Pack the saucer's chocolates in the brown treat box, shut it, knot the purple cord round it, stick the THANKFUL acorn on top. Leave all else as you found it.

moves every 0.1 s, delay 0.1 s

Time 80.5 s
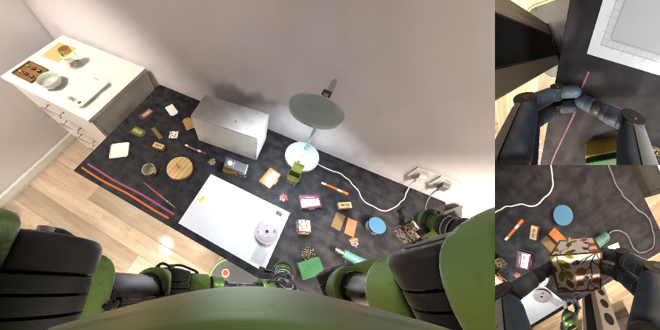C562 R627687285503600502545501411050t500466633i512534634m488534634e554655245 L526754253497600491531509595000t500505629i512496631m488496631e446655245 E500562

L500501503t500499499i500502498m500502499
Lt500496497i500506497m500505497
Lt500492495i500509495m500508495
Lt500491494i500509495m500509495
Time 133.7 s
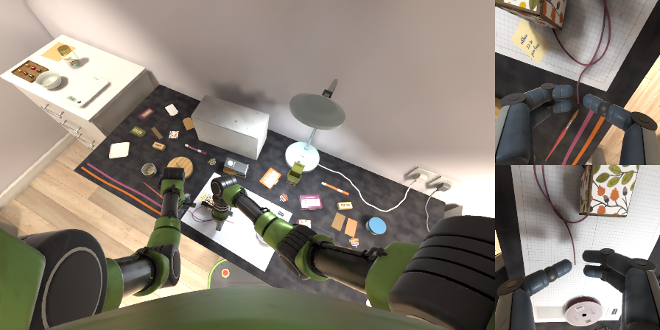C562 R472741312502600508528492596014t500484629i512515631m488515631e531650266 L424745324502600508472509404013t500516629i512485631m488485631e439654258 E500562

hold
R501504499
hold
hold
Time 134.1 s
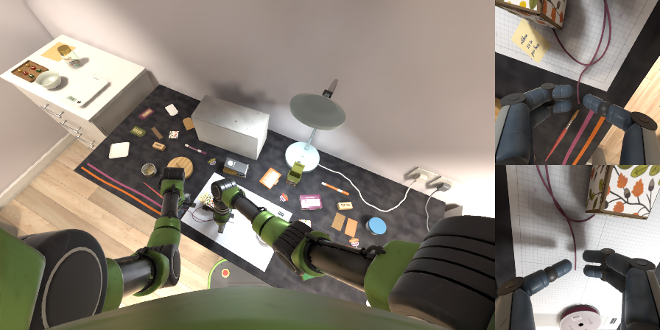C562 R472746312502600508523491597014t500484629i512515631m488515631e528649268 L424746324502600508472509404013t500516629i512485631m488485631e439654257 E500562

hold
R500509499500503500500 L501509500500497500500
R500518498500505500500 L501519500500495500500
R500523498500505500500 L501524501500495500500
R500522498t500504500i500496500m500496500 L500522500t500496500i500504500m500505500
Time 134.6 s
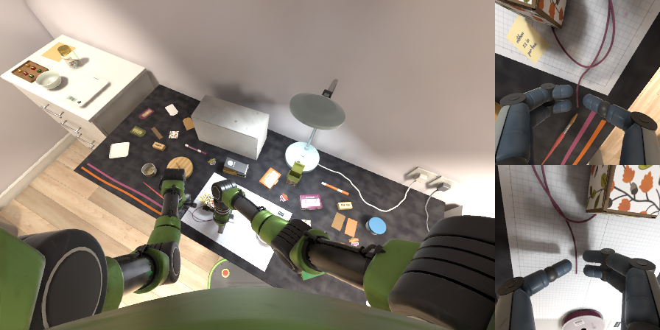C562 R472749312502600508527491596014t500484629i512515631m488515631e527649269 L424749324502600508476509403013t500516629i512485631m488485631e439654259 E500562

R500514498t500505500i500495500m500495500 L500514498t500495500i500505500
R500507496i500495500m500495500 L500507497t500495500i500505500m500505500
R500502496t500504501i500495500m500495500 L500502496t500496501i500505500m500506500
R501501495t500504501i500495500m500495500 L500501495t500496501i500505500m500505500
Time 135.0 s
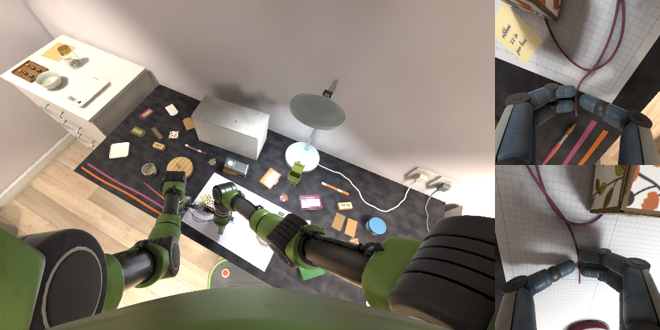C562 R472754311502600508528491596004t500489628i512511631m488510631e524647272 L424754324502600508477508403003t500510628i512490631m488490631e438654263 E500562

R501501496t500503502i500495500m500495500 L500501496t500497502i500505500m500506500
R501501496t500504501i500495500m500495500 L500501496t500497501i500505499m500506499
R500501496t500504501i500495500m500495500 L500501496t500497501i500505499m500506499
R500501495t500504501i500495500m500495500 L500501496t500496501i500505500
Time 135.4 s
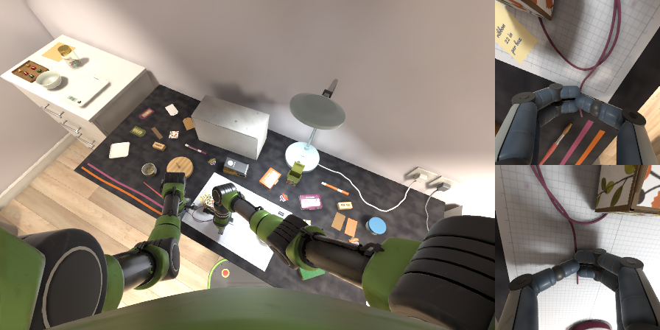C562 R471754310502600508528491595000t500494629i512505631m488505631e524647272 L424754323502600508477508403000t500505628i512495631m488496631e438654262 E500562

R500501495t500502500i500498499m500498499 L500501495
R500502495t500503498i500496497m500495497 L500501495t500498499i500503498m500504498
R500502495t500507495i500493495m500492495 Lt500494496i500506496m500507496
Rt500509494i500491495m500490495 Lt500492493i500509494m500510494
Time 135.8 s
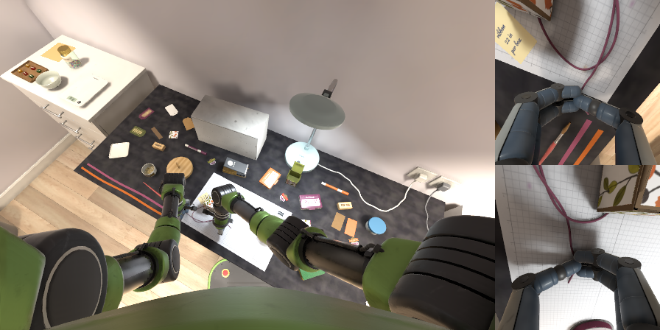C562 R471754309502600509528491596000t500496629i512504631m488504631e524647271 L423754322502600509477509403000t500504629i512496631m488497632e438654260 E500562

Rm500491495 Lt500492494
Rt500508495
hold
hold
R503493489500510503500 L507495498498510496500
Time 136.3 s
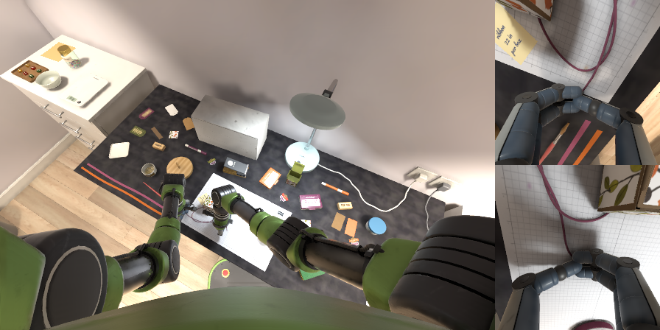C562 R471754309502600508528491596000t500497628i512503630m488503630e525648270 L423754322502600508477509403000t500503628i512497630m488498631e438654260 E500562

R505486480500519506500 L514489498497521492500
R507478473499526507500 L519483499497529489500
R507474474499526508500 L520481499498531488500
R506472481499521506500 L519479500499529488500
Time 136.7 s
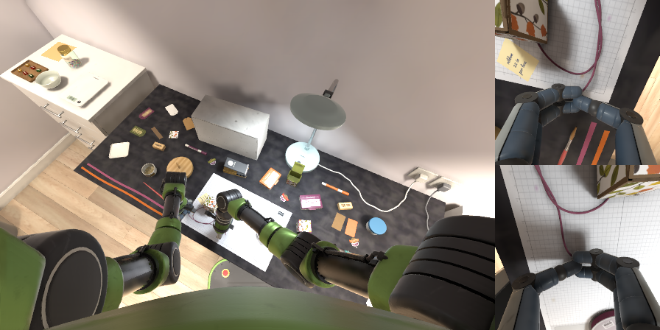C562 R472749303499600508547494588000t500497628i512502630m488502630e534652261 L428751321512599504457509410000t500503628i512497630m488498631e439654259 E500562

R505471490499515504500 L517479501500525489500
R505469500 L514476503501518492500
R506469508500504501500 L512474505502511495500
R509468515 L510471507
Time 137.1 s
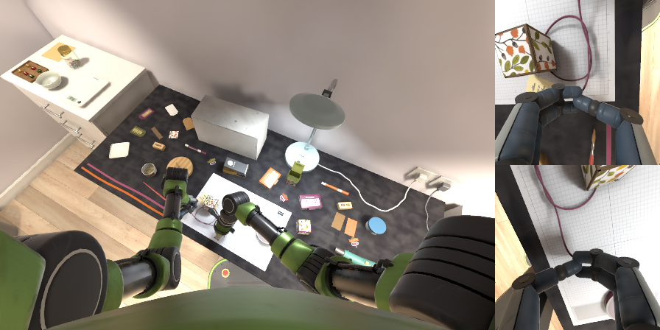C562 R474740300495600507561497579000t500497628i512502630m488502630e543655252 L433743322524597499436515425000t500503628i512497630m488498631e439655257 E500562

R513468522 L510469510502502499500
R518473528500500500500 L513469516502500499500
R522480531 L515470523502500499500
R523489530 L517476530502500499500
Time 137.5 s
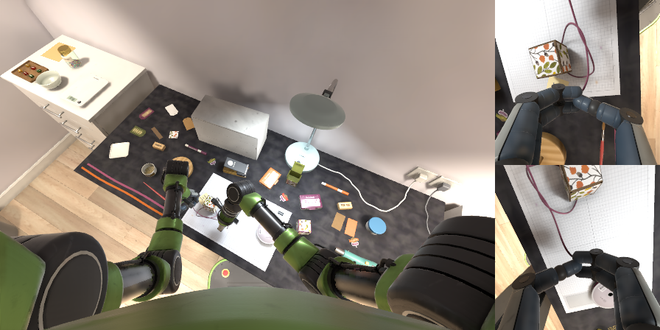C562 R478730308495600508562497578000t500497628i512502630m488502630e545655252 L437733326525597501434518427000t500503628i512497630m488498631e440655255 E500562

R522495525 L518483534502500500500
R519502514 L515491533500500500500
R516507503 L510497529499500500500
R512511494 L502503520497500499500
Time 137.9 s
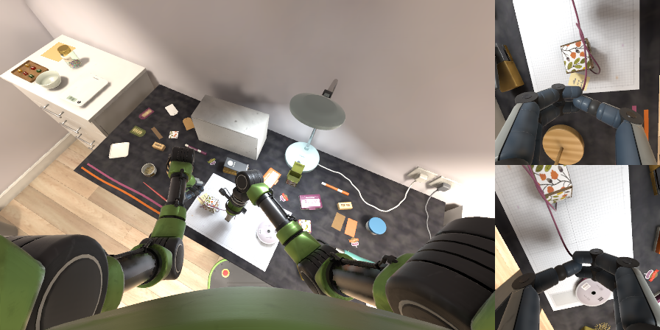C562 R485729315495600507562497579000t500497628i512502630m488502630e544655254 L442728337525597502434519427000t500503628i512497630m488498631e440654262 E500562

R510512489 L496507512497500500500
R506509490 L490510506497500500500
L487511502497501500500
L490508500
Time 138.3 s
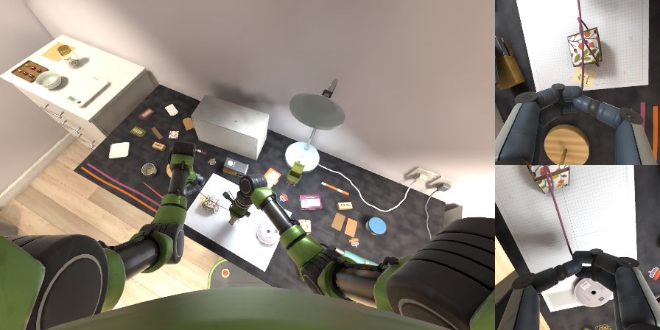C562 R488732313495600508562497579000t500497628i512502630m488502630e546655252 L441731341526597498434516427000t500503628i512497630m488498631e440651271 E500562

hold
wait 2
L500499499
hold
hold
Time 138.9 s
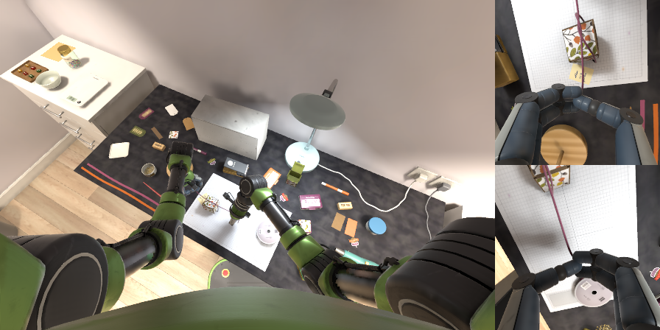C562 R488733312495600508562497579000t500497628i512502630m488502630e546655251 L439733341526597497433515427000t500503628i512497630m488498631e439651273 E500562

hold
hold
L500500499
hold
hold
L500499500
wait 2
R505505498 L493504497
R509510496 L486510494499500501500
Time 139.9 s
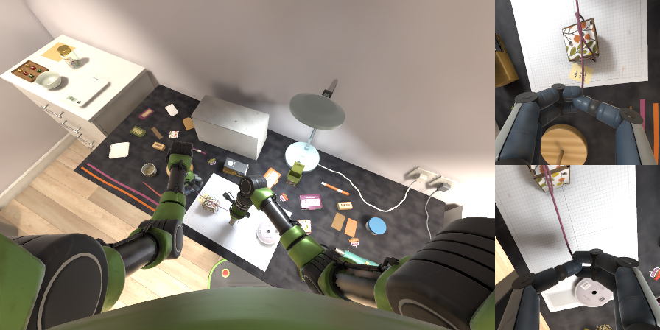C562 R488733312495600508562497579000t500497628i512502630m488502630e546655251 L439733342526597497433515427000t500503628i512497630m488498631e439651274 E500562

R513515495 L481514492
R513515495 L481514493
R510511496 L486510495
hold
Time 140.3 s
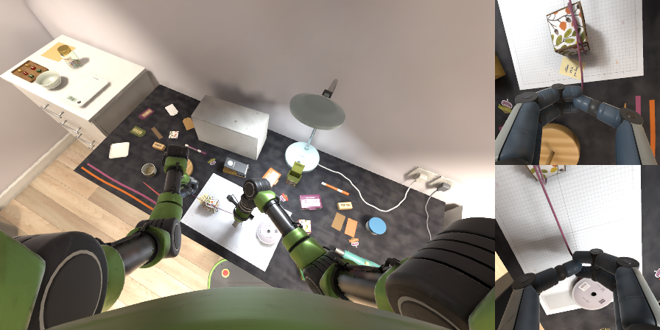C562 R492737311495600507562497579000t500497628i512502630m488502630e547655250 L433737340525597496433514427000t500503628i512497630m488498631e438650274 E500562

hold
hold
hold
R501499499 L499500499
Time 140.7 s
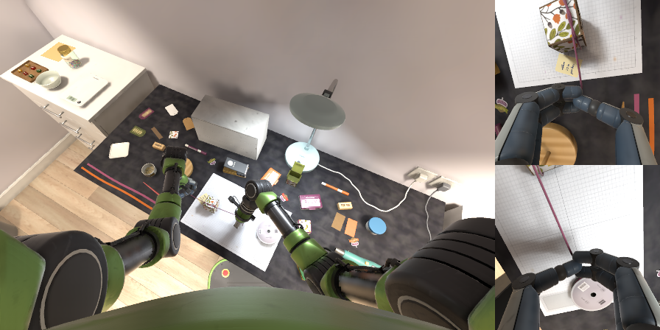C562 R492738311495600508562497579000t500497628i512502630m488502630e548655250 L431738339525597496433514427000t500503628i512497630m488498631e438650274 E500562

R503500498 L497500500
R505500497 L495500501
R506501496 L495500501
R507501496 L494500501
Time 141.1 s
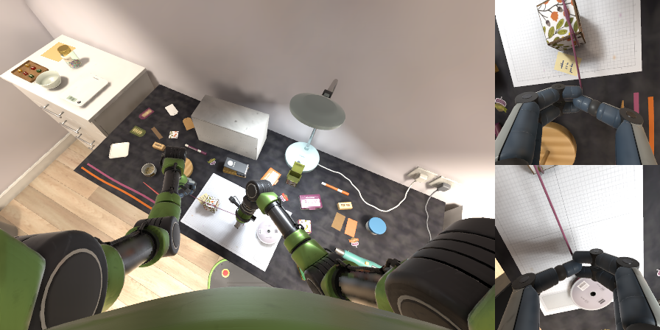C562 R493738311495600508562497579000t500497628i512502631m488502630e548655249 L430738340525597496433514427000t500503628i512497630m488498631e437650275 E500562

R507501496 L494501502
R507500496 L494501502501499500500
R499499499 L502499499500500500500
L504498498500500500500i500507496
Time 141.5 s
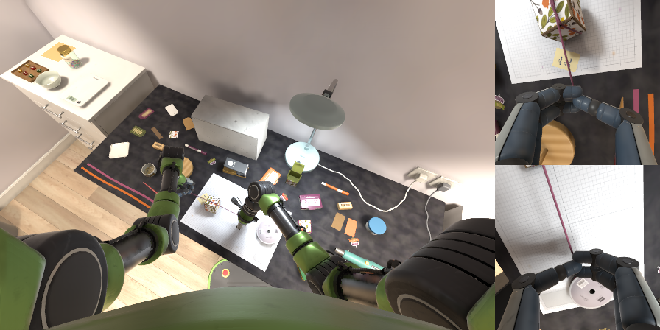C562 R495739310495600508562497579000t500497628i512502631m488502630e549655248 L429739340525597496434514427000t500503628i512498630m488498631e437650276 E500562

hold
hold
hold
L500499499
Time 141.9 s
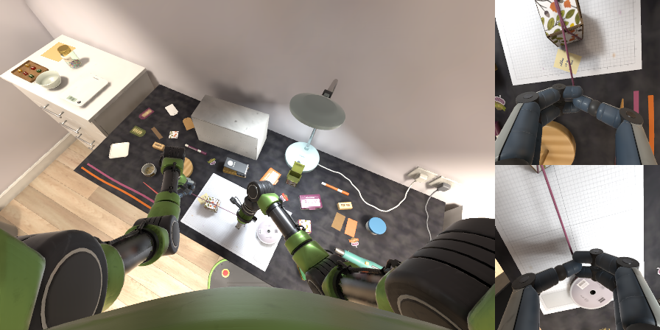C562 R494738310495600508562497579000t500497628i512502631m488502630e549655248 L430739340525597496433514427000t500503628i512498630m488498631e437650275 E500562

hold
hold
hold
R496497495500499500500 L500496493500497501500
R490495490500497499500 L499494487500493503500
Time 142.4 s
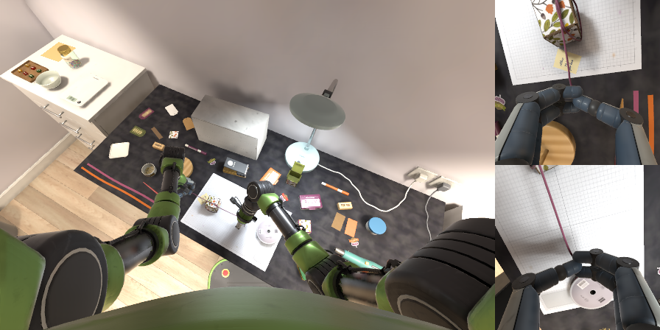C562 R494738310495600508562497579000t500497628i512502631m488502630e549655248 L429738340525597496434514427000t500503628i512498630m488498631e437650275 E500562

R486493486500496499500 L498492482500491505500
R485492484500495499500 L497492480499490505500
R484492484500495500500 L498492480499491505500
R484493485500495500500 L499493480499491505500
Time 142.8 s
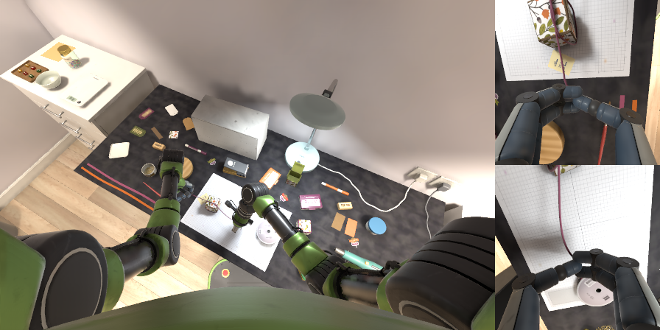C562 R490736306496600507558496581000t500497628i512502631m488502630e549655248 L428736335521598498441511420000t500503628i512498630m488498631e438652269 E500562

R482496487500495499500 L502497478500491505500
R480498489500495498500 L504500478501491506500
R477501491500494498500 L506504477502492506500
R475503493501494498500 L505507477503493505500
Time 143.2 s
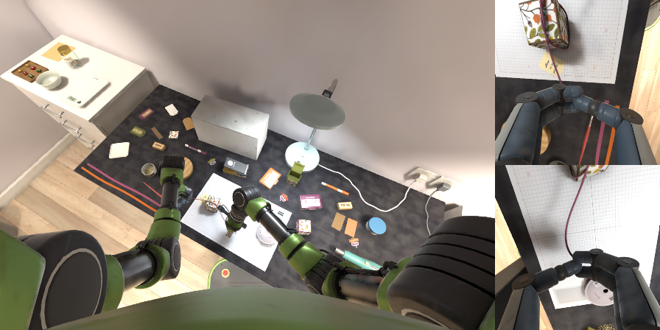C562 R484735302497600507553495584000t500497628i512502631m488502630e548655248 L429735328515599500449507415000t500503628i512498630m488498631e439654262 E500562

R477506493501495497500 L503510479503494504500
R480509493501496497500 L501513481502494504500
R485512491 L499515483502495503500
R488514491500498498500 L498517484502495503500
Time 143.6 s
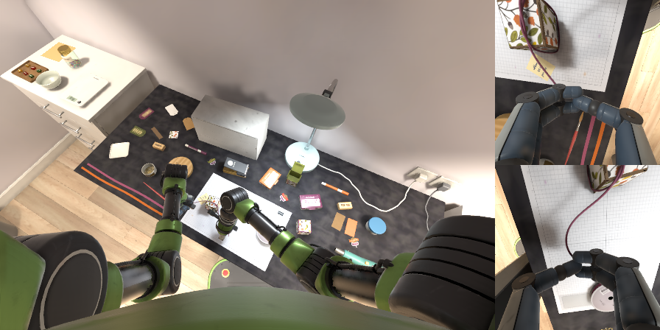C562 R476738300500600508548493587000t500497628i512502631m488502630e543655252 L429739322510599503455507411000t500503628i512498630m488498631e440655254 E500562

R491515490 L497518485502496503500
R492515490 L496518485502496503500
R493516490499500499500 L496518484502496502500
R493517489499500498500 L496517485503496502500
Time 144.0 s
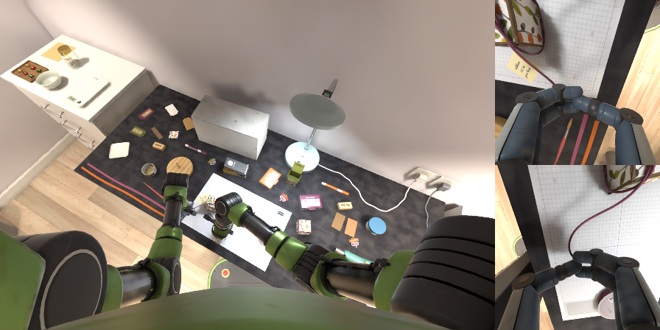C562 R473743297502600508547492588000t500497628i512502631m488502630e540654254 L428745317506600506459508409000t500503628i512498630m488498631e440655250 E500562

R493517489 L497512489
R493515490
R496511492500500499500 L500502498
hold
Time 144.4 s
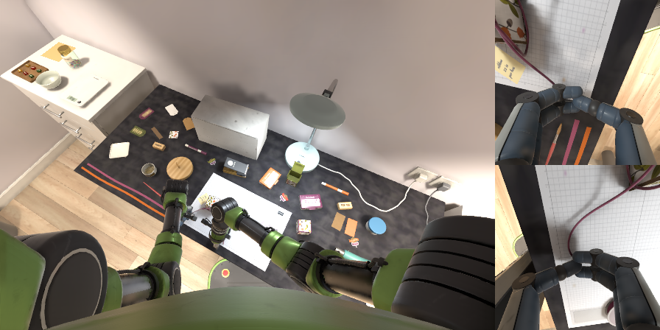C562 R470748294504600507547492588000t500497628i512502631m488502630e537653256 L427749314505600508461510408000t500503628i512498630m488498631e441655248 E500562

hold
hold
hold
hold
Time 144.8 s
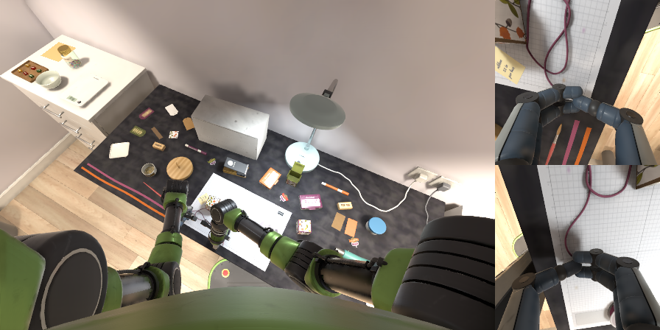C562 R470749293505600507547492588000t500497628i512502631m488502630e536653256 L427749314505600508461509408000t500503628i512498630m488498631e440655247 E500562

R500502499491500505500m500493496 L500502499490500505500
R500504499482500510500t500505497i500496497m500496497 L500505499481500509500t500495497i500504497m500505497
R500504499481500511500t500494500i500506499m500506499 L500504499480500510500t500506500i500493499m500493499
R500503499487500508500t500482501i500519500m500519500 L500502499486500507500t500518502i500484500m500484500
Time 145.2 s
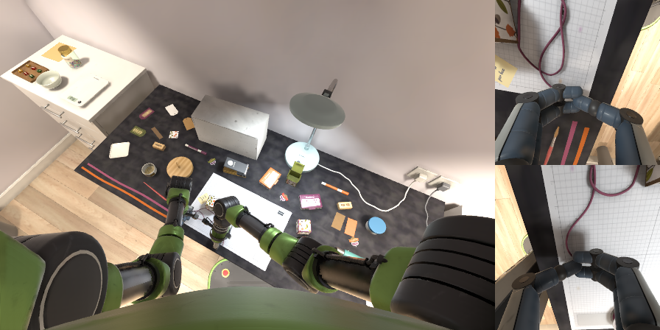C562 R470750293498600496547504588000t500497628i512503631m488503630e535653259 L427750314499600496461496408000t500503628i512498630m488498631e440655254 E500562

R499501497t500472501i500523500m500523500 L500500497t500528501i500473500m500474500
R499500495i500519501m500519501 L499499495497500501500t500523501i500477501m500479500
R499499494t500485500i500515500m500515500 L499499493t500515500i500484500m500483500
R499499494i500509500m500509500 L499499494
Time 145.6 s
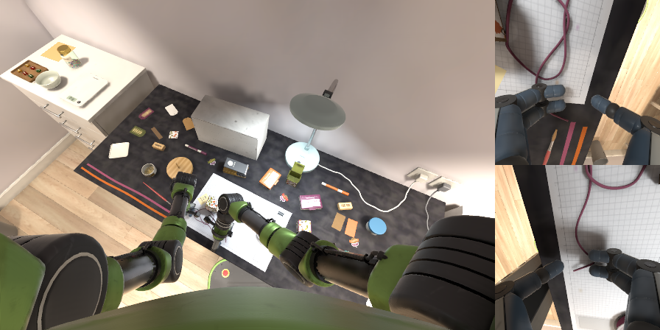C562 R469751291493599488546514588036t500471629i512524631m488524631e533652262 L426751312494599487461486409037t500529629i512473631m488475630e440654260 E500562

R499500496 L499500496
R499500497 L499500497
R499500497 L499500496
R498499496 L499499495
